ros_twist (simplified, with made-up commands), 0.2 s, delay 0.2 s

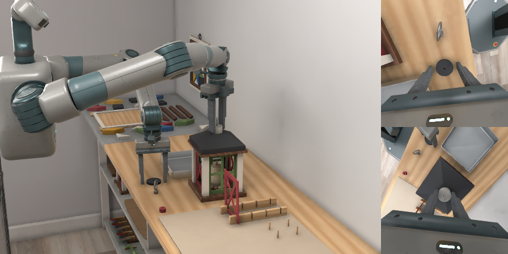R 703 -13 250, 0 0 -100, 86 50 0, 39. L 491 120 12, 0 0 -100, -100 9 0, 76. Base. Camera 89 -1940 918, 25 92 -31, 97 -26 -1

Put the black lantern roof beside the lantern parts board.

right_twist: {linear: {x: 0.000, y: -0.002, z: 0.030}, angular: {x: 0.00, y: 0.00, z: 0.00}}
right_gripper: {position: 0.029}
left_twist: {linear: {x: 0.000, y: -0.001, z: 0.018}, angular: {x: 0.00, y: 0.00, z: 0.00}}
left_gripper: {position: 0.076}
cmd_vel: {linear: {x: 0.000, y: 0.000}, angular: {z: 0.00}}
